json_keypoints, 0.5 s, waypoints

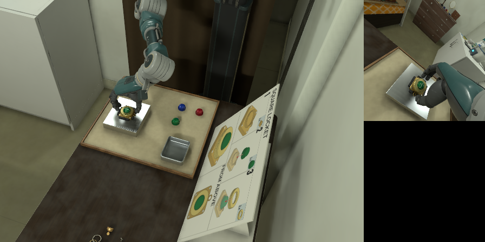R 540 -125 60, 0 -1 -100, 22 -97 1, 51, tips 15 14 124, 24 79 126, 6 80 125, -10 41 66, -21 39 60. Base. Camera 1157 337 901, -59 -25 -77, -44 90 4
{"arm": {"points": [540.4, -124.1, 179.9, 532.6, -90.6, 59.6, 548.4, -159.5, 60.2], "thumb": [15.2, 13.9, 124.5], "index": [23.6, 79.5, 125.6], "middle": [6.0, 79.7, 125.5], "ring": [-9.7, 40.6, 66.1], "little": [-21.2, 39.2, 59.8]}, "base": [0.0, 0.0, 0.000]}

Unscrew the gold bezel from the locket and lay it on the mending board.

{"arm": {"points": [543.2, -123.9, 177.6, 536.1, -97.6, 57.3, 550.1, -153.0, 57.9], "thumb": [15.2, 20.7, 124.5], "index": [23.6, 71.0, 125.7], "middle": [6.0, 72.2, 125.5], "ring": [-9.8, 40.9, 66.1], "little": [-21.5, 39.2, 59.3]}, "base": [-0.4, 0.0, 0.000]}
